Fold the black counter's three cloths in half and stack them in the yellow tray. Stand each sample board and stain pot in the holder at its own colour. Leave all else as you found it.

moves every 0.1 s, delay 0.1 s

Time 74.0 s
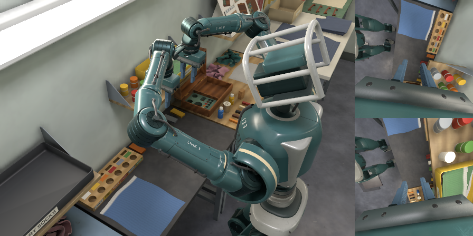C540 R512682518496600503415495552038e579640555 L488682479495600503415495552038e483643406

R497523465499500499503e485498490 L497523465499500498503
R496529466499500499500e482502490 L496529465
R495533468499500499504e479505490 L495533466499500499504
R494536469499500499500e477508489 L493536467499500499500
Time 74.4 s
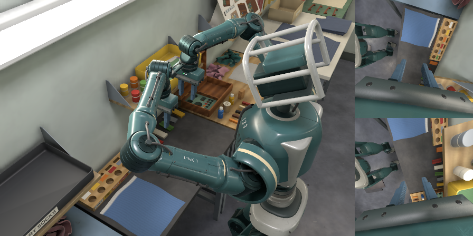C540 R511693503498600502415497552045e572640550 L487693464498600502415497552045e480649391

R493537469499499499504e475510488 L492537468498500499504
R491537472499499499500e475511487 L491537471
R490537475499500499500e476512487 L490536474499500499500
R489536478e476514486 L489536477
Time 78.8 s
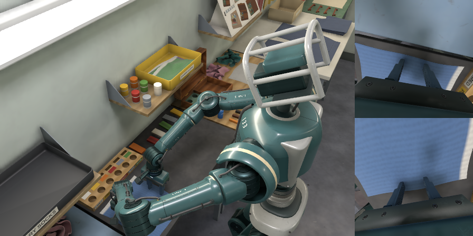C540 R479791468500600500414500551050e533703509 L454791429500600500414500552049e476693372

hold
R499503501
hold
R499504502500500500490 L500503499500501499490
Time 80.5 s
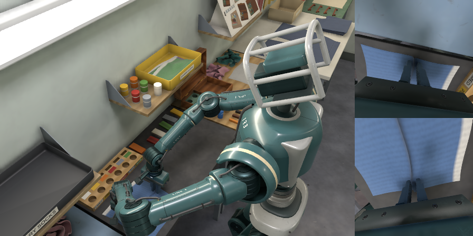C540 R479791468500600500414500552014e533703508 L454791430500600501415500553014e476693372

hold
R499504501500500501503
R499503502500500501495 L500503499
R500503502500500500500 L500503499500500500495
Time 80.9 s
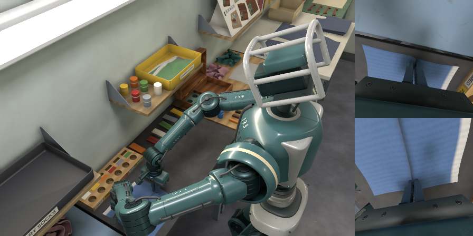C540 R479791468500600500414500552005e533703508 L454791430500600500415500553006e476693372

hold
L500504500
hold
hold
R499501501500500500510
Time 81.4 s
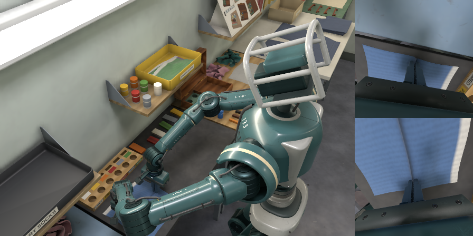C540 R479791468500600500414500551003e533703508 L454791430499600500415500552002e476693372

R500499502501501500516
R500488502e500494507
R501474501500500500506
R502464501500499500500
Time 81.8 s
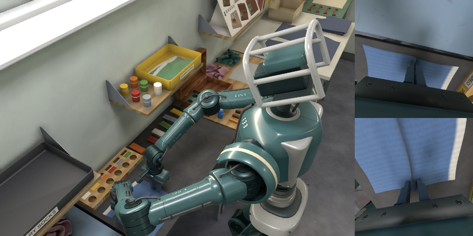C540 R479788469500600500415500552021e533702510 L454791430500600500415500552002e476693372

R505460503500497500500
R511461506500494500500
R515464510500493499500
R520467515500493499500
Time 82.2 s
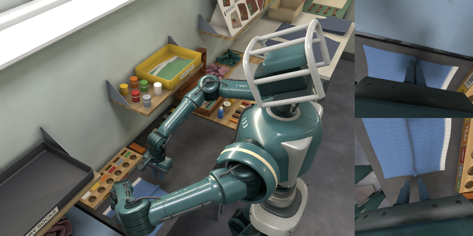C540 R483771471499600500411499547021e533690518 L454791430500600500415500552002e476693372

R523468519500493499500
R527470522500493499500
R529470524500493499500
R530471527500492499500
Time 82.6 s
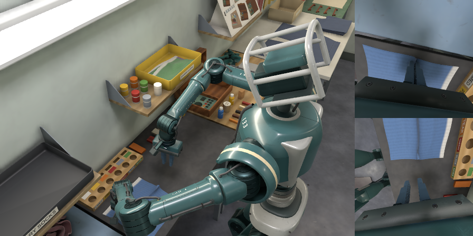C540 R494757479499600501407499537021e539679532 L454791430500600500415500552002e476693372

R529472529500492499500
R528472530500493499500
R527472530500493499500
R524472530500492499500
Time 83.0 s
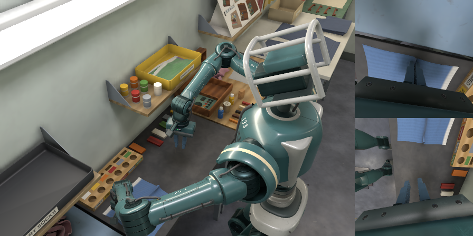C540 R507744492499600500403499526021e550669547 L454791430500600500415500552002e476693372

R521472530500492499500e532482522
R519471530501492499500e533483520
R518470530502492500500
R518468531502492501500
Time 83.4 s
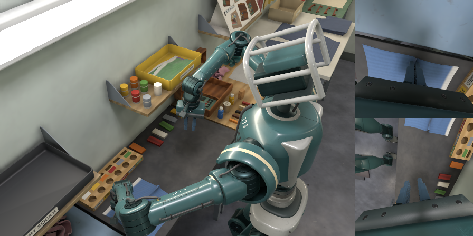C540 R516731505499600501401498514021e564662558 L454791430500600500415500552002e476693372

R518466532501492500500
R518466533501491500500
R518466534502491500500
R518466534502492501500
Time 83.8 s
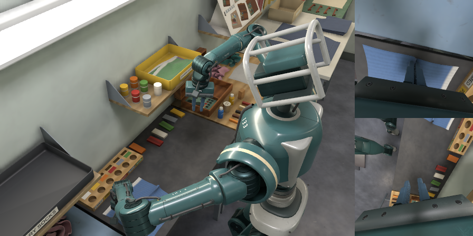C540 R524716519496600503400496501021e581658566 L454791430500600500415500552002e476693372

R517467534502492501500e537495507
R517468534502492500500
R517469534502492500500
R517470534501491501500
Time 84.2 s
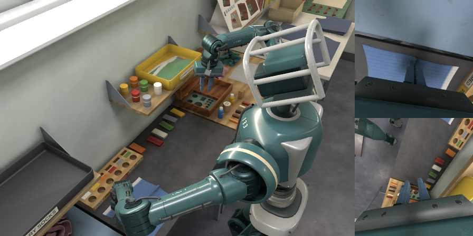C540 R532701534494600505401495488021e597656569 L454791430500600500415500552002e476693372

R517472534502491501500
R516475534502492500500
R515478533502492500500
R514482533502492501500e520503500
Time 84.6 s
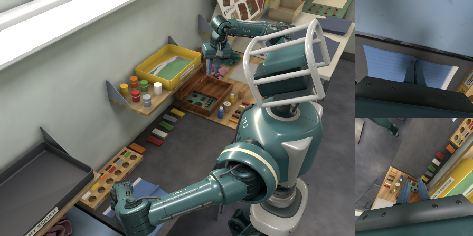C540 R539689549491599506403493475021e609659571 L454791430500600500415500552002e476693372

R514485532502492501500
R513490531502491501500
R512494530502491501500
R509498531502491501500
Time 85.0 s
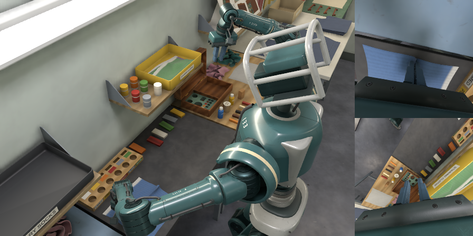C540 R545684563488599507408492462021e617661571 L454791430500600500415500552002e476693372

R504500532503491501500
R498500536504491501500
R492501539504491501500
R486502541503491501500
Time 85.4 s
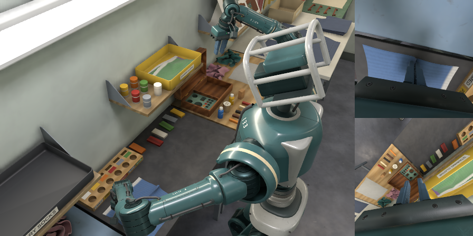C540 R546683578485598510414492450021e621664572 L454791430499600500415500552002e476693372

R482502543504490501500e486495501
R478503545504490501500e482493500
R475504546504491501500
R472506547504491501500
